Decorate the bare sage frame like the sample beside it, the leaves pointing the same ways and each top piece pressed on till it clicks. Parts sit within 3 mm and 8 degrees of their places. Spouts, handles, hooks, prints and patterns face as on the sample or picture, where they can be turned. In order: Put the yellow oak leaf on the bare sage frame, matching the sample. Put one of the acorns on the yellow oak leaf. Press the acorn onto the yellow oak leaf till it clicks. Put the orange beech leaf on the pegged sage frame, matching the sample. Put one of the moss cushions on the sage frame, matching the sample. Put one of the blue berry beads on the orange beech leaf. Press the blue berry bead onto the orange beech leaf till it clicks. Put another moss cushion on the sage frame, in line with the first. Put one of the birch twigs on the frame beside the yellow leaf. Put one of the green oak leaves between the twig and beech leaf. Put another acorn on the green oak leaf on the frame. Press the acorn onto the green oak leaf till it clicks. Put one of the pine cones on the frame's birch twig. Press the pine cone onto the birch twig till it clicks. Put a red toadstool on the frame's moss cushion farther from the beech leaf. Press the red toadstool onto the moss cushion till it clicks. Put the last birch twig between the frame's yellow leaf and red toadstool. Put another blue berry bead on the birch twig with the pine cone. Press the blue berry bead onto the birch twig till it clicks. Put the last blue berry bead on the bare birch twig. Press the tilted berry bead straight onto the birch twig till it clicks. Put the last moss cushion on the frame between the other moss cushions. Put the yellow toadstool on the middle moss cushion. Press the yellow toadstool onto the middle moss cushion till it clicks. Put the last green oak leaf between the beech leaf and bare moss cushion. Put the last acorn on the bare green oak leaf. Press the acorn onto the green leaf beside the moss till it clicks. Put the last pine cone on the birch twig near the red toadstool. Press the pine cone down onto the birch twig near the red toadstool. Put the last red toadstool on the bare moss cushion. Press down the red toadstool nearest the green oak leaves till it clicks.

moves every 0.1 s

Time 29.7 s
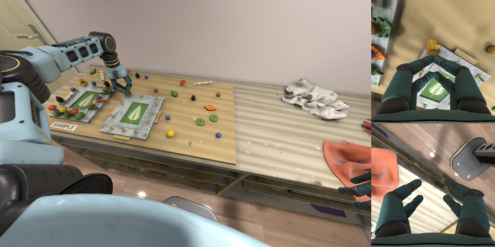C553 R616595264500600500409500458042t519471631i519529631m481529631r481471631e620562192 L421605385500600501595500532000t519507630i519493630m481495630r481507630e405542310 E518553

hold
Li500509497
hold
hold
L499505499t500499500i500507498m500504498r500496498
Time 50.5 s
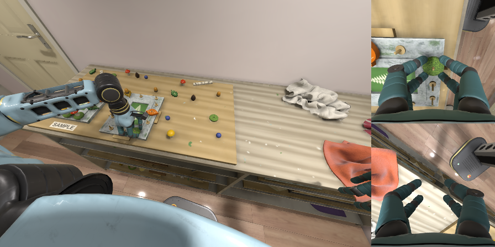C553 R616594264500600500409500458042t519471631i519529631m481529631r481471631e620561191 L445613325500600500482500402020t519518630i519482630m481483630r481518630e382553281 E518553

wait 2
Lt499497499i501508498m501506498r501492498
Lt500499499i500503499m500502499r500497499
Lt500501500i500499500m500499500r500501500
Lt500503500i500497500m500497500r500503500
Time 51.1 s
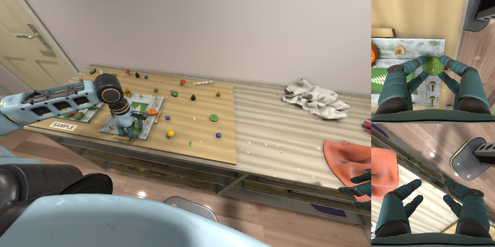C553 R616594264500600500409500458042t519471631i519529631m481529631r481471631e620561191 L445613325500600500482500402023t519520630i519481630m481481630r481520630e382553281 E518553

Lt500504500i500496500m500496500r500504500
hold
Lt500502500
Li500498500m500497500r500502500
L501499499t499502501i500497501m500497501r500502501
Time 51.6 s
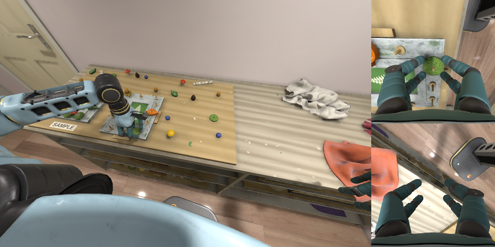C553 R616594264500600500409500458042t519471631i519529631m481529631r481471631e620561191 L445613325500600500482500402030t519523630i519477630m481478630r481523630e382553281 E518553

L504491499m500497501r500503501
L510482499t499502501
L525477499m500498500
L540478499i500499500r500501500e521478536
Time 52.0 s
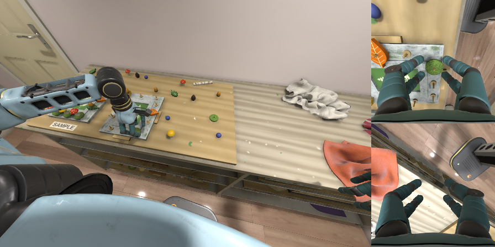C553 R616594264500600500409500458042t519471631i519529631m481529631r481471631e621561191 L451607325500600500482500402034t518525631i519475631m481475631r481526631e384551285 E518553

L554485499m500499500
L561493499
L565499498500500500500
L566501497
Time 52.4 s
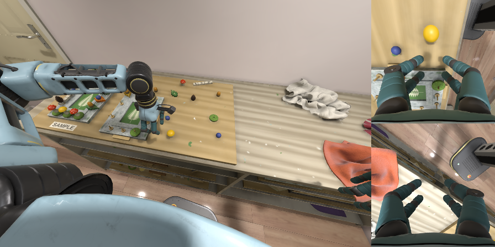C554 R616594264500600500409500458042t519471631i519529631m481529631r481471631e620561191 L472605325499600500482500402035t518525631i519474631m481474631r481526631e397541302 E518553

L567501497e559481542
L567501498e561483535
L567501498
L566501498
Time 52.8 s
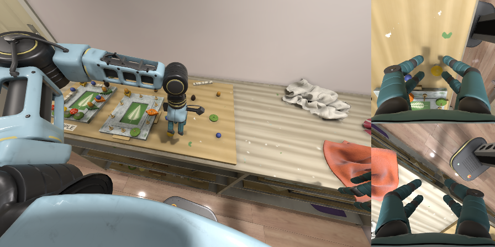C554 R616594264500600500409500458042t519471631i519529631m481529631r481471631e620561191 L496605324499600500482499402035t518525631i519474631m481474631r481526631e419535316 E518553

L566501498
L566501498
L565502498e564502507
L562503498e561503502
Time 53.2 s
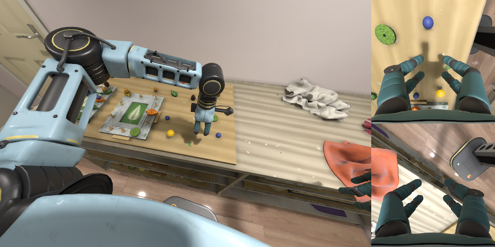C554 R616594264500600500409500458042t519471631i519529631m481529631r481471631e620561191 L520606324499600499482499402035t518525631i519474631m481474631r481526631e442535322 E518553

L551507498
L538510498
L521508499
hold
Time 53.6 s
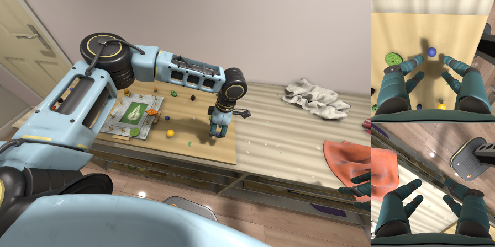C554 R615594264500600500409500458042t519471631i519529631m481529631r481471631e620562191 L532609324499600500482499402035t518525631i519474631m481474631r481526631e457537321 E518553

hold
hold
hold
L498514501
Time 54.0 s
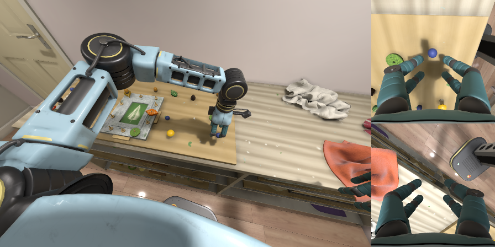C554 R616594264500600500409500458042t519471631i519529631m481529631r481471631e620562191 L533609324500600500482500402035t518525631i519474631m481474631r481526631e458538321 E518553

L498527502
L497529501
L498521500
L498511499
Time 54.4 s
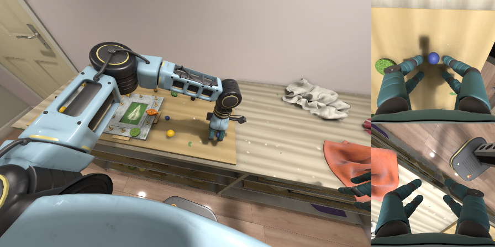C554 R615594264500600500409500458042t519471631i519529631m481529631r481471631e620561191 L532618324500600500482500402035t518525631i519474631m481474631r481526631e458542322 E518553

L499504499
hold
Lt500495500i500505500m500505500r500495500
hold
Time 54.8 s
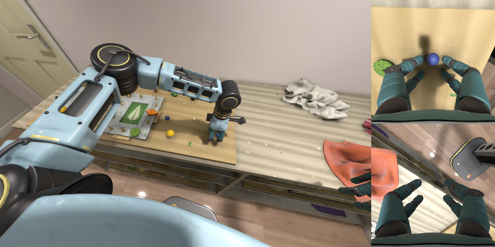C553 R616594264500600500409500458042t519471631i519529631m481529631r481471631e620562191 L532618324500600500482500402031t518523631i519476631m481476631r481525631e458543322 E518553

Lr500495500
Lt500495500i500505500m500505500r500495500
Li500505500m500504500r500495500
Lt500498499i500504499m500503499r500496499
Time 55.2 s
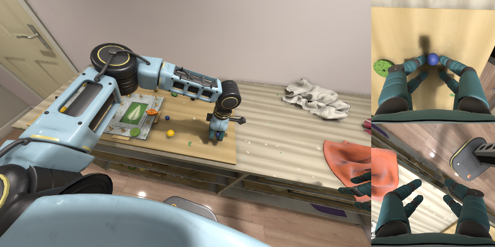C553 R616594264500600500409500458042t519471631i519529631m481529631r481471631e620562191 L532618324500600500482500402022t518518631i519480631m481481631r481519631e458543322 E518553

Lt500495498i500509497m500508497r500491497
Lt500492497i500513495m500512496r500488495
L498498499r500489496
L497492500t500492498
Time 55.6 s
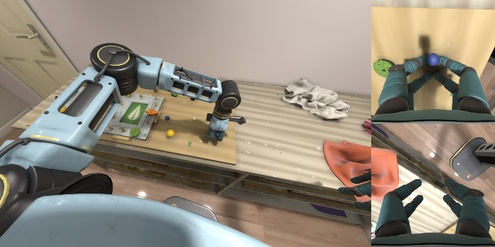C554 R615594264500600500409500458042t519471631i519529631m481529631r481471631e620561191 L532618324500600500482500402019t518517630i519482630m481491627r481509627e458543322 E518553

L495484501500499500500i500512496e496489499
L485475505500498500500
L473470509500496500500i500511497
L457474515500494500500t500493498i500510497m500499500r500501501
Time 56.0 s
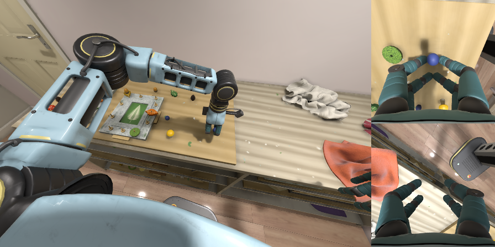C553 R615594264500600500409500458042t519471631i519529631m481529631r481471631e620562191 L526610327500600500485500401019t518517630i519482630m481492627r481507627e453538322 E518553

L445483519500492500500t500494498m500499501
L438490522500491500500t500495498i500509497m500498501r500502501e443495496
L435493523500491500500t500496499i500508498m500497501r500502501e443497492
L435495523500491501500r500503501e444499488
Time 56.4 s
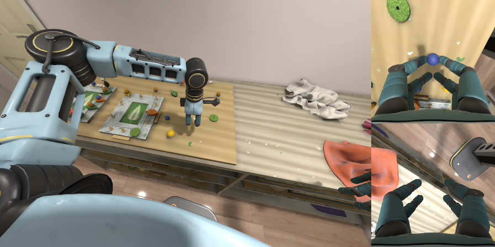C554 R616594264500600500409500458042t519471631i519529631m481529631r481471631e620562191 L505606334501600500496500400019t518517630i519482631m481490628r481509628e433536321 E518553

L435495522500491501500e447503485
L435496522500491501500e450505482
L435495523500491501500e452506479
L434495523500490501500e456506477
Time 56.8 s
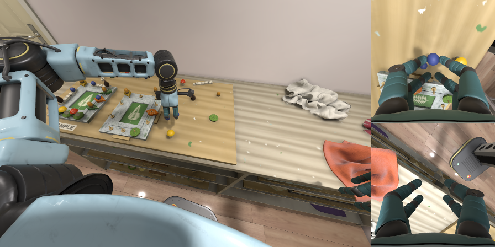C554 R616594264500600500409500458042t519471631i519529631m481529631r481471631e620562191 L483604342501600500507500400019t518518631i519482631m481489628r481511628e414537314 E518553

L435496523500490501500
L436498522500491501500
L441501520500492501500
L452505516500493501500
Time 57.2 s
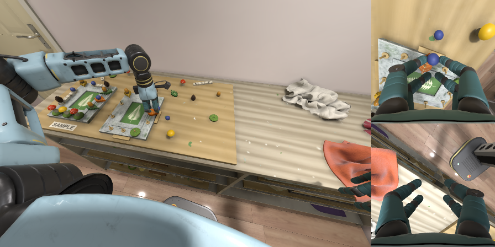C554 R616594264500600500409500458042t519471631i519529631m481529631r481471631e620562191 L464604349501600500516500401019t518518631i519482631m481489628r481511628e400541306 E518553

L465508512500495501500
L480507507
L491504503
hold
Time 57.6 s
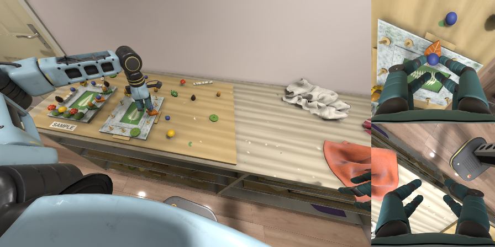C554 R616594264500600500409500458042t519471631i519529631m481529631r481471631e620561191 L454606353500600500521500402019t518518631i519482631m481489628r481511628e397543302 E518553

L499500499
hold
L499500499
L499502499
L499505499
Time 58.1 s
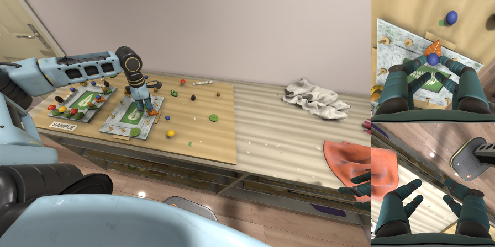C554 R616594264500600500409500458042t519471631i519529631m481529631r481471631e620562191 L454607353500600500521500402019t518518631i519482631m481489628r481511628e397543302 E518553

L500507499
L500508499
L500508499
L499508499
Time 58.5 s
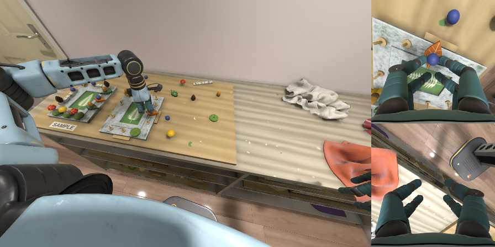C554 R616594264500600500409500458042t519471631i519529631m481529631r481471631e620562191 L454609353500600500521500402019t518518631i519482631m481489628r481511628e397544303 E518553

hold
hold
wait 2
Lt500497499i500504499
Lt500499500i500501500
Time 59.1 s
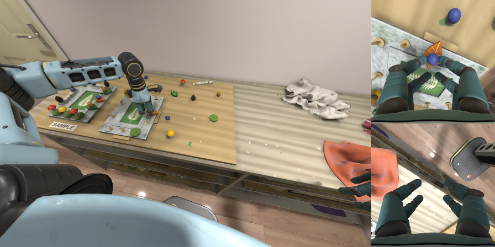C554 R616594264500600500409500458042t519471631i519529631m481529631r481471631e620562191 L454610353500600500521500402020t518518631i519482631m481489628r481511628e397544303 E518553

Lt500502500i500498500m500498500r500502500
Lt500503500i500497500m500496500r500504500
L500500499t500503500
Lm500498500r500502500
Lm500496501r500505501
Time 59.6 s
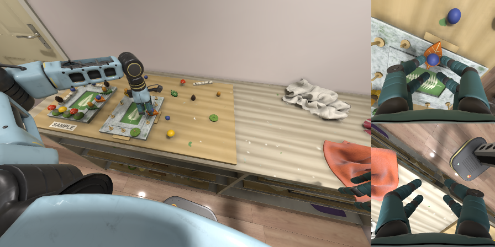C554 R616594264500600500409500458042t519471631i519529631m481529631r481471631e620561191 L454611353500600500521500402026t518521631i519479631m481486628r481514629e397544303 E518553

Lm500495502r500506502
L499494499m500494502r500506502
L499485499m500495502
L499482499t500495500i500505500m500502501r500498501
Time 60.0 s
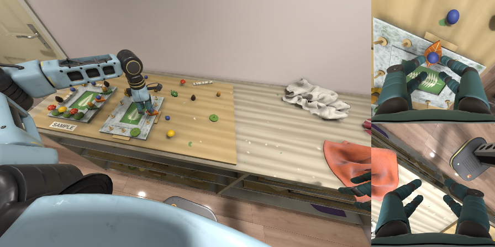C554 R616594264500600500409500458042t519471631i519529631m481529631r481471631e620561191 L454608353500600500521500402026t518521631i519479631m481480630r481520630e397544302 E518553

L500487499m500503501
Li500505500
Lt500495500i500505500m500504500r500496500
Lt500495500i500505500m500505500r500496500
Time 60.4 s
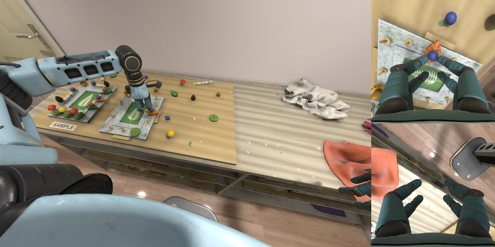C554 R616594264500600500409500458042t519471631i519529631m481529631r481471631e620561191 L454605353500600500521500402014t518515631i519485631m481484631r481516631e397543302 E518553

Li500505500m500505500r500496500
Lt500495500i500505500m500505500r500496500
Lt500495500i500505500m500505500r500496500
Lt500495500i500505500m500505500r500496500
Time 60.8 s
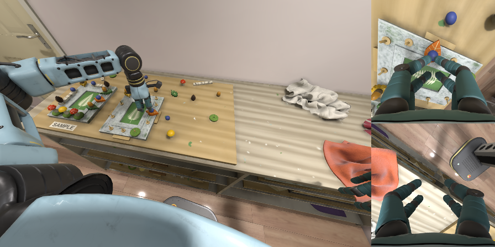C554 R616594264500600500409500458042t519471631i519529631m481529631r481471631e620561191 L454605353500600500521500402002t518509631i519490631m481490631r481512631e397543302 E518553

Lt500495500i500505500m500505500r500496500
Lt500496500i500505500m500505500r500496500
Lm500504500r500496500
L499502499r500496500e502496501
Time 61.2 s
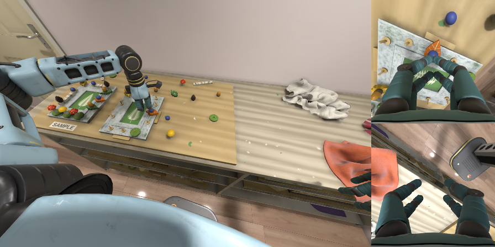C554 R616594264500600500409500458042t519471631i519529631m481529631r481471631e620562191 L454606353500600500521500402000t518506632i519493632m481494631r481508631e397543302 E518553

L499506499t500496498i500506497m500505498r500496498
L499509500t500495498i500508497m500506497r500495498
L499513499t500494498i500509496m500508497r500493497
L499514499t500491496i500514494m500512494r500489495
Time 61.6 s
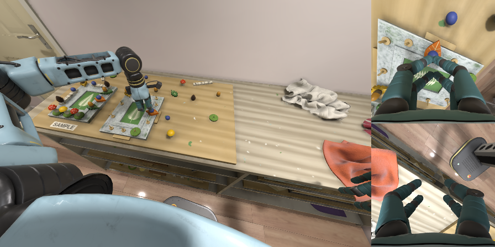C553 R616594265500600500409500458042t519471631i519529631m481529631r481471631e620562192 L454606354501600501521501402000t518506631i519493632m481495631r481507631e397542303 E518553

Lt500490496i500516493m500513494r500487494
hold
hold
L499505500t501493497i500513494m500509495r500491495
L500497500t501505499i500499498m500496498r500503498
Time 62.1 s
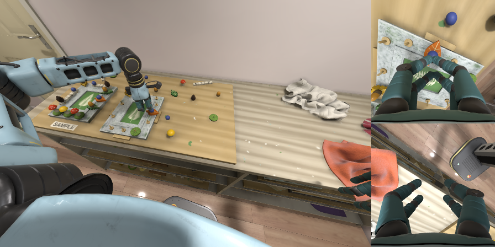C553 R616594265500600500409500458042t519471631i519529631m481529631r481471631e620561192 L454606354502600502521501402000t518505631i519492631m481496631r481507631e396543303 E518553

L505490500t500519500i500484500m500481500r500517500
L513484499i500478500m500476500r500522500
L528483497t500519501r500519501
L542487496t500510500m500488500
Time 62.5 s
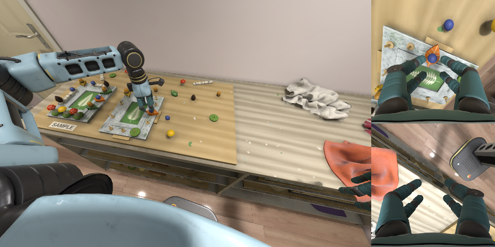C554 R616594264500600500409500458042t519471631i519529631m481529631r481471631e620561191 L459602352500600500521500402032t518524631i519476631m481476631r481525631e399541304 E518553

L552495496
L558501497e540488526
L559504496e544490525
L559505496e547492523
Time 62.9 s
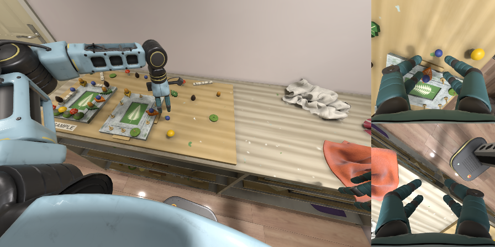C554 R616594264500600500409500458042t519471631i519529631m481529631r481471631e620561191 L478602352499600500521500402042t518529631i519471631m481471631r481529631e413537313 E518553

L559505495
L560504496
L560505496
L559505497
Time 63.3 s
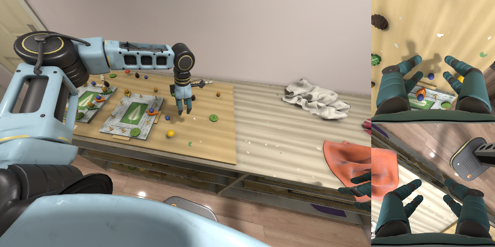C554 R616595264500600500409500458042t519471631i519529631m481529631r481471631e620562191 L500604351499600500521500402042t518529631i519471631m481471631r481529631e431536320 E518553

L559505497e555503507
L559505496e557504503
L558505496e556506499
L556506496
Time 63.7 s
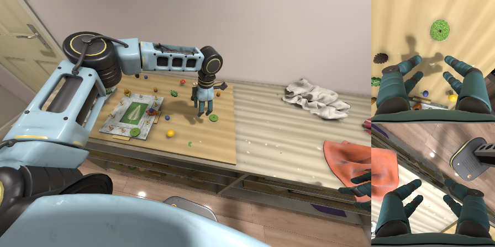C554 R616594264500600500409500458042t519471631i519529631m481529631r481471631e620562191 L521605349499600499521500402042t518529631i519471631m481471631r481529631e451538322 E518553

L546507497
L533509498
L518507499
hold
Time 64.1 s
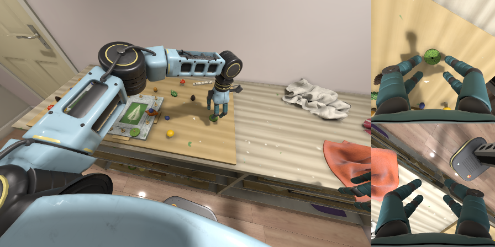C554 R615594264500600500409500458042t519471631i519529631m481529631r481471631e620562191 L535609349499600499521500402042t518529631i519471631m481471631r481529631e464542320 E518553

hold
hold
hold
hold
hold
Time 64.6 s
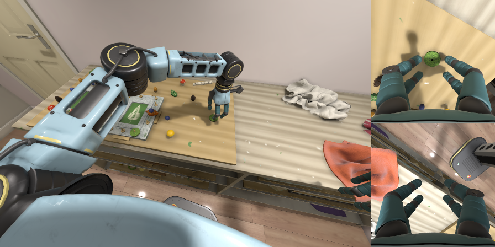C554 R615594264500600500409500458042t519471631i519529631m481529631r481471631e620562191 L535609349500600500521500402042t518529631i519471631m481471631r481529631e465542320 E518553

L498500500
hold
L498499500
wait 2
L498514500
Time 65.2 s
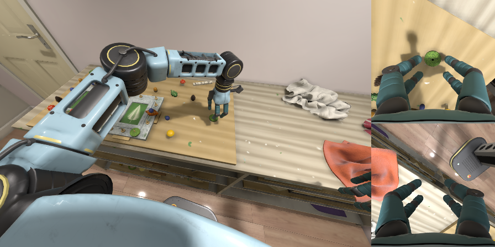C554 R615594264500600500409500458042t519471631i519529631m481529631r481471631e620562191 L535609349500600500521500402042t518529631i519471631m481471631r481529631e465542320 E518553

L498527501
L498530501
L498521500
L498511499
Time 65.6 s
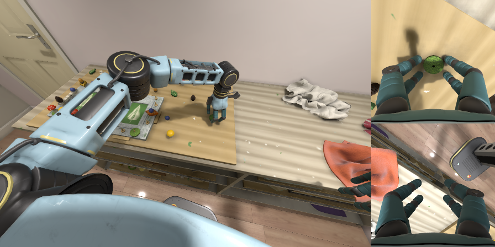C554 R615594264500600500409500458042t519471631i519529631m481529631r481471631e620562191 L535618349500600500521500402042t518529631i519471631m481471631r481529631e465547320 E518553

hold
hold
Lt500494500i500506500m500505500r500495500
L499500500t500498500i500502500m500502500r500498500
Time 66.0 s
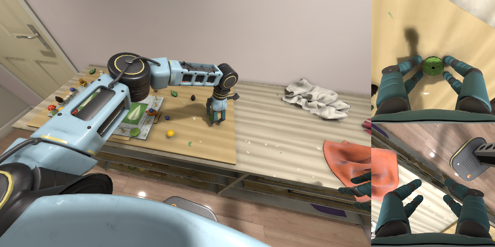C554 R615594264500600500409500458042t519471631i519529631m481529631r481471631e620562191 L535619349500600500521500402041t518528631i519471631m481472631r481528631e465547321 E518553

Lt500495499i500507499m500507499r500493499
Lt500492498i500513497m500512497r500488497
L499499499t500491498i500514497m500514497r500486497
L497492499t500492498i500512497m500512497r500488497e499492499
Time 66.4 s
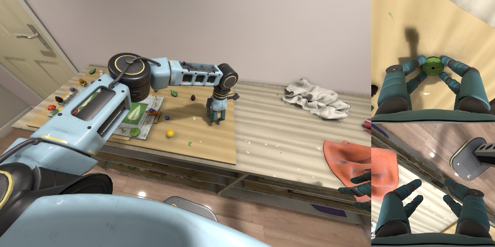C554 R615594264500600500409500458042t519471631i519529631m481529631r481471631e620562191 L535619349500600500521500402026t518522630i519480630m481480629r481521630e465547321 E518553

L495484499t500494499i500509498m500509498r500490498
L486475498m500507498
L475471495
L459474493i500509497
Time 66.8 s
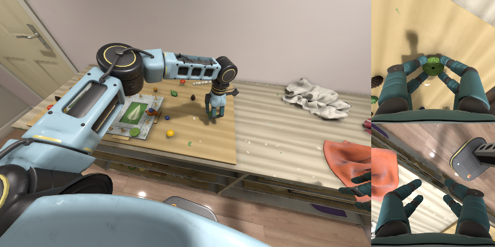C554 R615594264500600500409500458042t519471631i519529631m481529631r481471631e620562191 L531611349500600500521500402021t519519630i519482630m481482629r481518630e460541321 E518553

L447482492
L440490491
L437494490e440489496
L437496489
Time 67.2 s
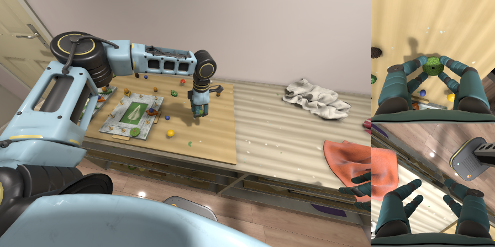C554 R616594264500600500409500458042t519471631i519529631m481529631r481471631e620562191 L512606346501600501521501402021t519519630i519482630m481482629r481518630e440537322 E518553

L437497489
L437498489
L436498489
L436498490
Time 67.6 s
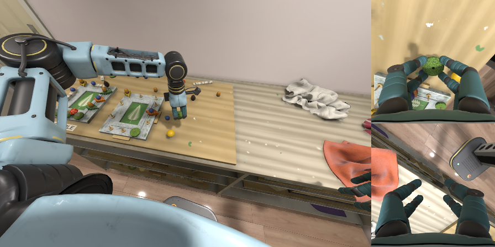C554 R616594264500600500409500458042t519471631i519529631m481529631r481471631e620562191 L490606342501600501521501402021t519519630i519482630m481482629r481518630e418537316 E518553

L437497490e447507471
L437497490e450509467
L437497489e453512463
L437498489
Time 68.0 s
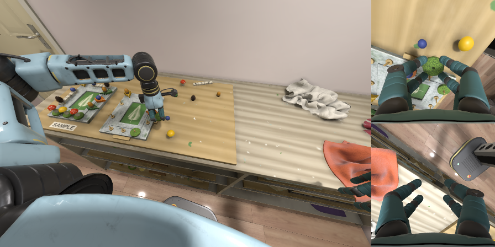C554 R616594264500600500409500458042t519471631i519529631m481529631r481471631e620562191 L468605339501600501521500402021t519519630i519482630m481482629r481518630e399540304 E518553

L437498490
L437498490
L437498490
L437497490
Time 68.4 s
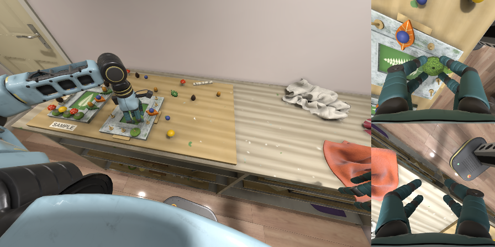C553 R616594264500600500409500458042t519471631i519529631m481529631r481471631e620561191 L446604336501600500521500402021t519519630i519482630m481482629r481518630e385549288 E518553

L437498489
L439499490
L443502490e491525460
L453506492
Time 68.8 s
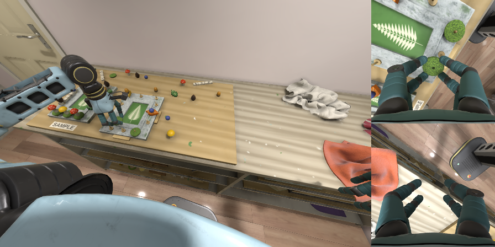C553 R616594264500600500409500458042t519471631i519529631m481529631r481471631e621561191 L425603332501600500521500402021t519519630i519482630m481482629r481518630e379558271 E518553

L466509494
L481508496
L491504498
hold
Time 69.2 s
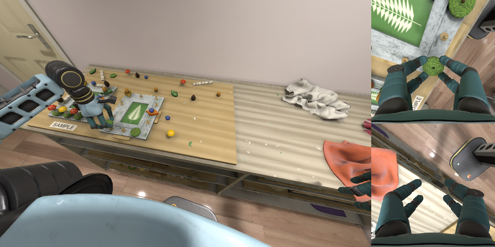C553 R616594264500600500409500458042t519471631i519529631m481529631r481471631e621561191 L416606331501600500521500402021t519519630i519482630m481482629r481518630e379562265 E518553

hold
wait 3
L501500499
hold
hold
